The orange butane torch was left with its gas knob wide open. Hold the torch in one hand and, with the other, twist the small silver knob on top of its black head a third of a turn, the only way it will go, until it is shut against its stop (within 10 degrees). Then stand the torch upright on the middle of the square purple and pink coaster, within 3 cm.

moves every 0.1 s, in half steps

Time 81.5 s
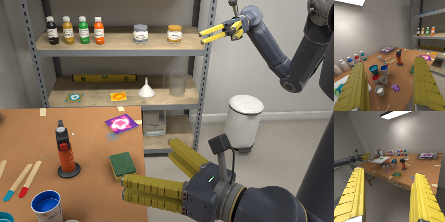C534 R546589499433507426433538564110e647645534 L494599349419510557558509581110e608589260

hold
R488504492
R470508481502500502500
R448514469505500503500
R429520456507498503500
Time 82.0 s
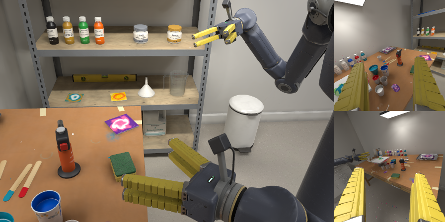C534 R537591494433508426432535565110e641646534 L494599349419510557558509581110e608589260

R420524449507498503500
R416528450509500504500e425512487
R416532450509500504500e427512481
R416536450509498504500e429508480
R418538452509498504497e433506478
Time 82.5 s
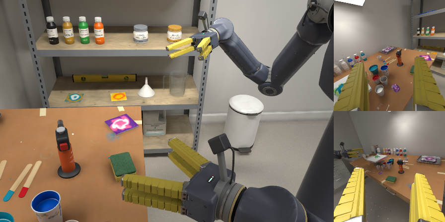C534 R514600480435511425429527565110e620648531 L494599349419510557558509581110e608589260

R418538454509500504494e435506475
R418540452509500504500e436506471
R418542452511500504492e437504469
R420544453511500504500
R421546455509498506496
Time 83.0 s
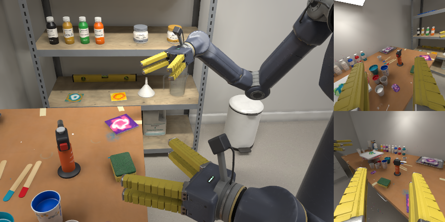C534 R492611467435514425427518566099e603649523 L494599349419510557558509581110e608589260

R421548455509498506500
R420550453509500504496
R422552453511500504500e445500455
R425554455511500504497
R424556453509500504500
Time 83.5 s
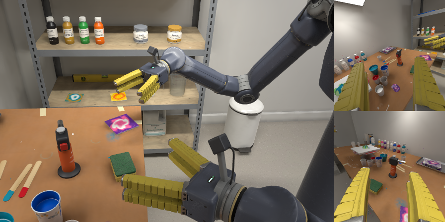C534 R470625454436518425425508566091e587649513 L494599349419510557558509581110e608589260

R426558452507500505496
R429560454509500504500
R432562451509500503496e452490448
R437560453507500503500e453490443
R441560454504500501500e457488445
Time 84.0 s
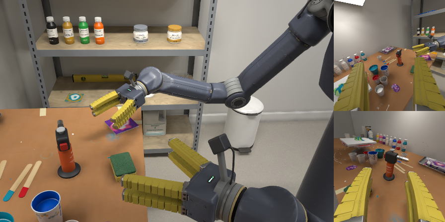C534 R451641441436520426424501565084e574646500 L494599349419510557558509581110e608589260

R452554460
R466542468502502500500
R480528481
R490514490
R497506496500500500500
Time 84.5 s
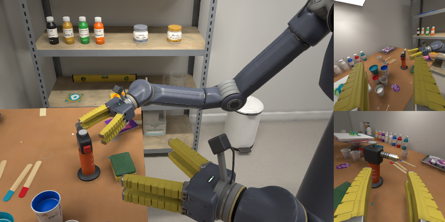C534 R444649435436521426424500565084e567644492 L494599349419510557558509581110e608589260

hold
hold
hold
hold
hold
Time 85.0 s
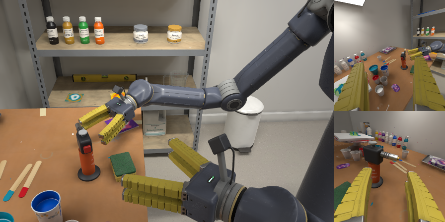C534 R444650435436521426424500565084e567644491 L494599349419510557558509581110e608589260

R524504496500496500500
R542510484500488500495
R531522456500482500500
R505532428500478500490
R486530421500482500500e454476449
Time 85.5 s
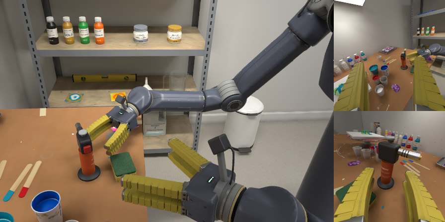C534 R449655424447521418416500554074e567644490 L494599349419510557558509581110e608589260

R474522434500490500494
R474514448
R479510465
R489504484
hold
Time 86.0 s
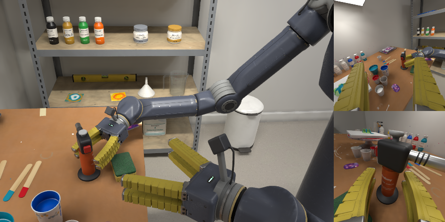C534 R444658413449521416415500552069e558639480 L494599349419510557558509581110e608589260

hold
R500500502500500500460
R500502500500500500460
R500500500500500500460
R500500500500500500460
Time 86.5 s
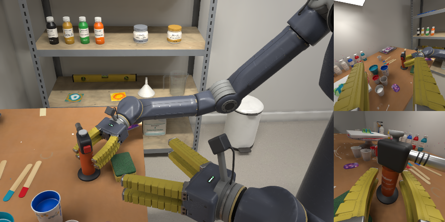C534 R444658413449521416415500552050e558639480 L494599349419510557558509581110e608589260

R500500500500500500460
R500500500500500500460
R500500500500500500490
R500500500500500500490
R500500500500500500490
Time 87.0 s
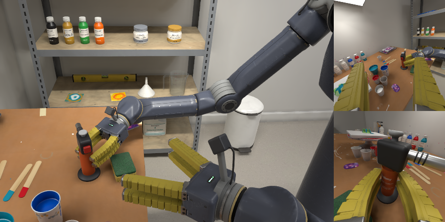C534 R444658413449521416415500552037e558639480 L494599349419510557558509581110e608589260

R500500500500500500490
R500500500500500500490
hold
hold
hold
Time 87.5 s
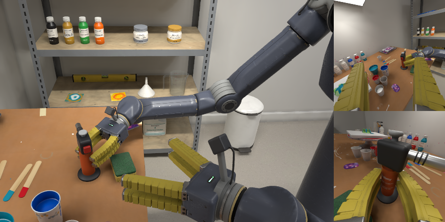C534 R444658414449521416415500552037e558639480 L494599349419510557558509581110e608589260

hold
R500490500 L494498509505496495500
R500478500 L485494521508490488493
R498470500505498505500 L479490532513486481500
R500464500508496511500 L476490537516482477486
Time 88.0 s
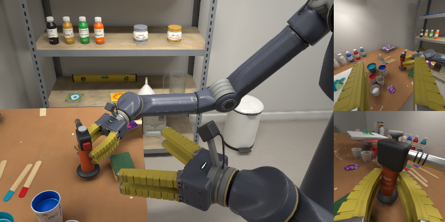C534 R444653413449522416414497551037e558638482 L490597354416515552552496585108e603590262

R498462502508494513500 L476492537518480474500
R499462504511494516500 L478490536518480474486
R499464504511494518500 L478492536518482474500
R499466504511494516500e494494509 L478490536518482474493
R497468505511494516500 L480490534518480474500
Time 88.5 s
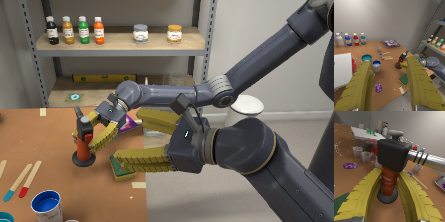C534 R444644414451523416413478545037e556637486 L484595364413528540532471590084e588594271

R495468507513494516500 L481492532518480474493
R496468509513494516500 L479492532518480474500
R496468509511494516500 L479494532518480474492
R496470509511494516500 L481492532518480474500
R494470511511496516500 L481492532518480474492
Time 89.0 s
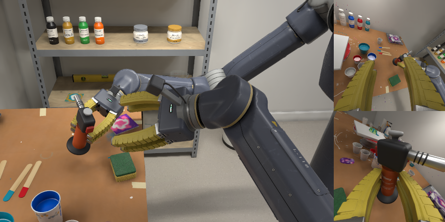C534 R442635417451525417416460537037e553633491 L479593373415544530505450587068e572594283

R494472511508496513500 L481494532516482475500
R496478509508496511500 L481494532516482475492
R497484507505496507500 L481494532518480474500
R499486504503498506500 L481494532520480474493
L481494532518480474500
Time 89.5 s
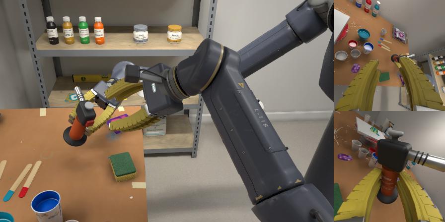C534 R441630419451526417419451532037e551630494 L474591382423559524476439575051e558590296

R498496502 L483494531518482474492
L482496534518482474500
R500498500 L482496534518480474492
L482496536518480474500
L480496534518482474492
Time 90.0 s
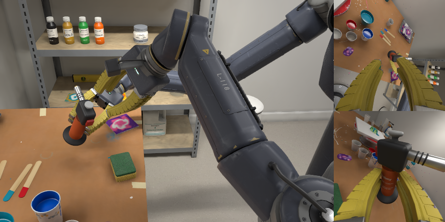C534 R441630419451526417419451532037e551630494 L469590392436573522448437557036e547583309

L478500534518482474500e470480548
L478502536518480474495e472482550
L478502536518480474500e472480550
L478504536518482476500
L476510537518482476500
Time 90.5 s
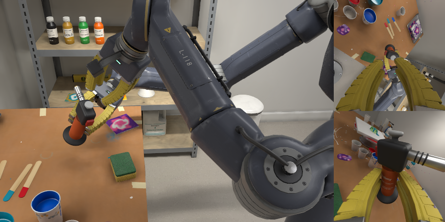C534 R441630419451526417419451532037e551630494 L463591402451583525424445535028e539578322

L474516537516482477500
L475522531511486484500
L480524522507492493500
L488518512504498497500
L495508505
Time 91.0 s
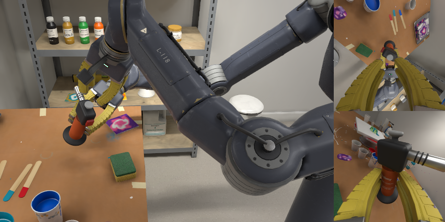C534 R441630419451526417419451532037e551630494 L458597408459587528416452525028e536577332

L498502500
hold
hold
hold
L491518508500500500497
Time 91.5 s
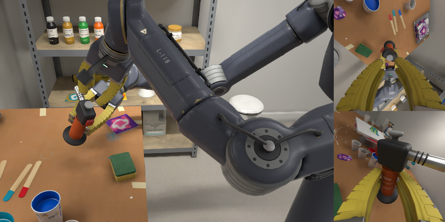C534 R441630419451526417419451532037e551630494 L457597408458586528416451525028e536577333

L482538513
L477548518
L478546514498498502496
L482538513
L487528508
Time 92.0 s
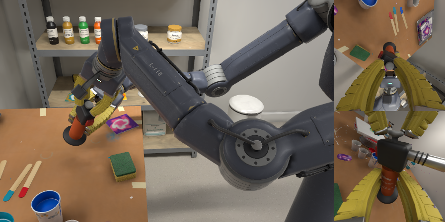C534 R441630419451526417419451532037e551630494 L452609413458587527416452525023e536583339

L494514503
L498504500
hold
L500498500500500500477
hold
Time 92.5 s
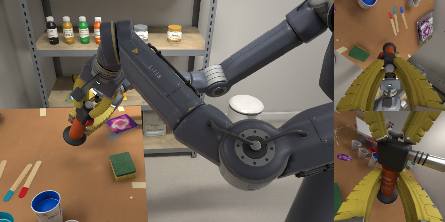C534 R441630419451526417419451532037e551630494 L451610413458587527416451524023e536583340

hold
hold
hold
hold
hold
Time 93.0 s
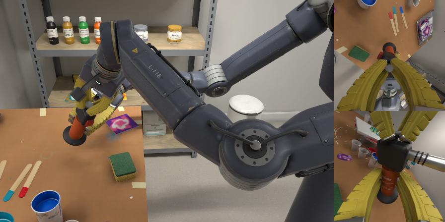C534 R441630419451526417419451532037e551630494 L451610413458587527416451524006e536583340

hold
L500500500489522506500
L500500500478546514500
L500500500467568520500
L500500500460584526500
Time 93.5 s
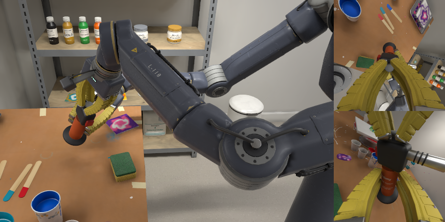C534 R441630419451526417419451533037e551630494 L451610413458587527439451563006e536583340

L500500500456592528500
L502500500454594529500
L502500500454594529500
L500500500454594529500
L500500500454594529500
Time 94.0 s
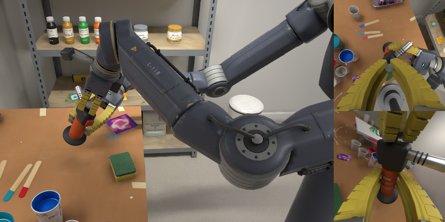C534 R441630419451526417419451533037e551630494 L451610413458587527526483595006e536580339

L500500500456590528500
L500500500462578525500
L500500498469564520500
L500500498478546514500
L500500500485530509500
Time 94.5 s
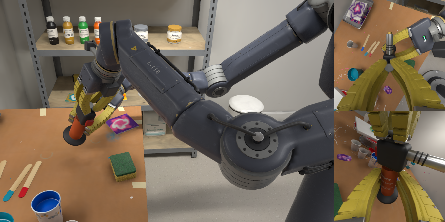C534 R441630419450526417419451533037e551630494 L451610413458587527575516564006e535579338

L500500500491516506500
L500500500496508503500
hold
hold
hold
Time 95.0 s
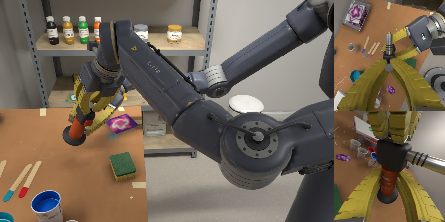C534 R441630419450526417419451534037e551631494 L451610413458587527578518560005e535579338

L500500498498504500518
hold
hold
hold
hold
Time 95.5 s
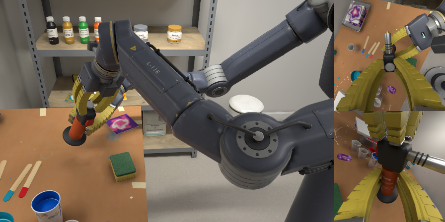C534 R441630419451526417419451532037e551630494 L451610413459587527578519559025e535579338

hold
L508488497
L520468488
R504500511500502498500 L535452479500500500518
R510500533495508495500 L548442471
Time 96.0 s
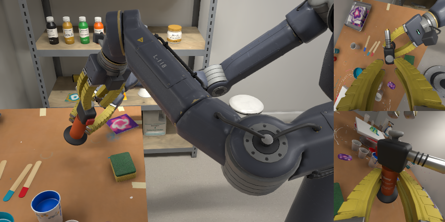C534 R442630421451526417419452533037e551630495 L457602409458587527578519559026e536576333

R517500558491514494500e541530525 L557440465500500500534
R526502577486520488500 L562442460
R527504584483524485500 L564448460500500498533
R528504586481526485500 L564450460e520472442
R527506583481526485500 L564454460500502498523
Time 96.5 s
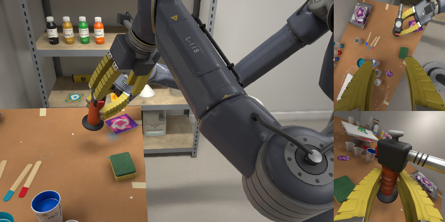C534 R449631442437522426423469556037e566640504 L474587398457586527578520559080e540569315

R525510581481526485500e563536513 L558458461
R525512581483528485500 L547468469500500498525
R525516581483528485500 L537478477
R525520583481526485500 L522486488
R525528585481526485500e559528500
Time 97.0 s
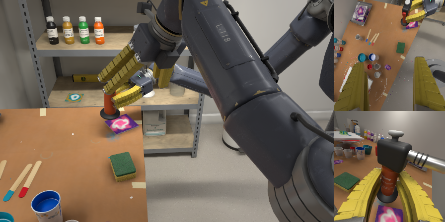C534 R456635465423520440438491578037e583648508 L483580392457586527578520559110e545563305

R525538581485524486500e556526494 L502500500
R523550569488520490500
R515552550493514493500
R507546527
R502530510
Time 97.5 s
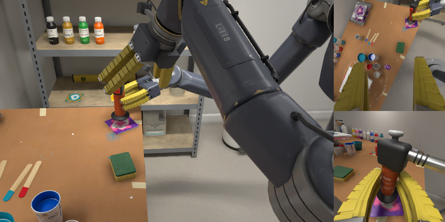C534 R461648479417522449448502585037e594653507 L484580392458587527578520559110e545562305

R501514504500500500500
hold
hold
hold
R502510498
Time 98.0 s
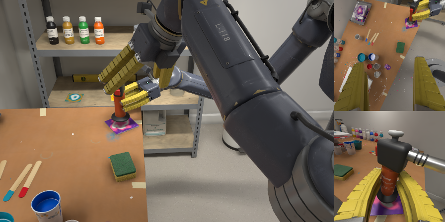C534 R461649480417522449448502585037e595653507 L484580392458587527578520559110e545562305

R502522498
R502528500502500500500
R500528500
R500522500
R500516500
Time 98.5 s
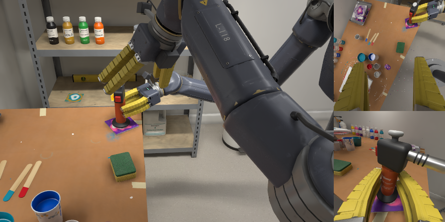C534 R461656479417522449448501585037e596654507 L484580392458587527578520559110e545562305

hold
hold
R500502500500500500532
hold
hold
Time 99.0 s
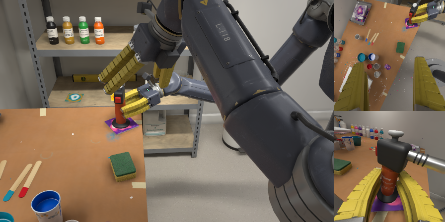C534 R461656479417522449448501585037e596654506 L484580391458587527578520559110e545562305

hold
hold
hold
hold
hold
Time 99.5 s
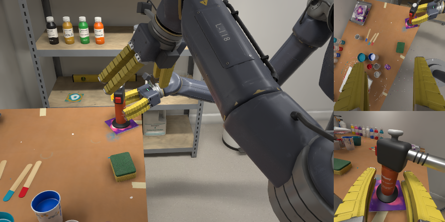C534 R461657479417522449448501585067e596654506 L484580392458587527578520559110e545562305

R502498502
R516496509
R532494521500500500511
R552488531e549506522 L500500500
R566482539500500500523e562506527
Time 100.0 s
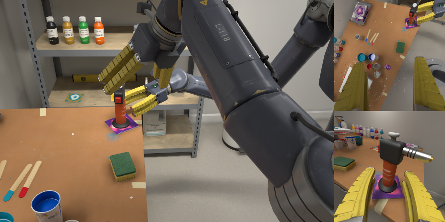C534 R470655485417522449448501586077e603655510 L484580391458587527578520559110e545562305

R572474540e567502535
R573466536500498502518e566498537
R570454528
R567446520498500500512
R557442510
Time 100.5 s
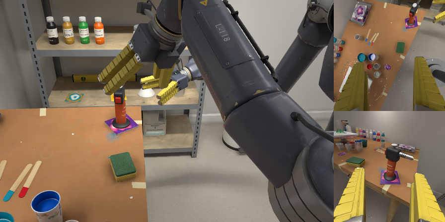C534 R490643493417522450448501586110e620654519 L484580391458587527578520559110e545562305

R547444502
R534456498
R522470498
R509484496
R502496498
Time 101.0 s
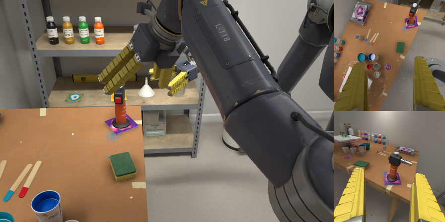C534 R496634492417522449448501586110e626653522 L484580391458587527578520559110e545562305

hold
hold
hold
hold
hold
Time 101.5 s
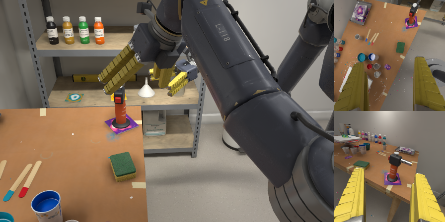C534 R496634492417522449448501585110e626653522 L484580391458587527578520559110e545562305

hold
hold
hold
hold
hold
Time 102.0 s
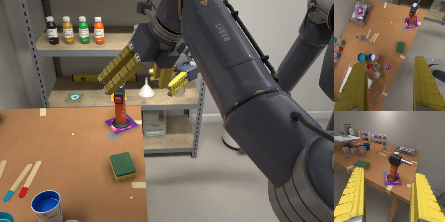C534 R496634492417522449448501585110e626653522 L484580391458587527578520559110e545562305

hold
hold
hold
hold
hold
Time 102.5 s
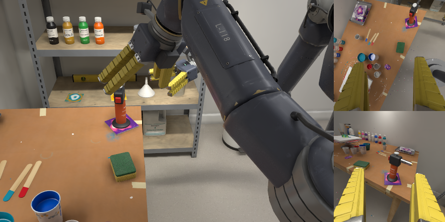C534 R496634492417522449448501585110e626653522 L484580391458587527578520559110e545562305

done
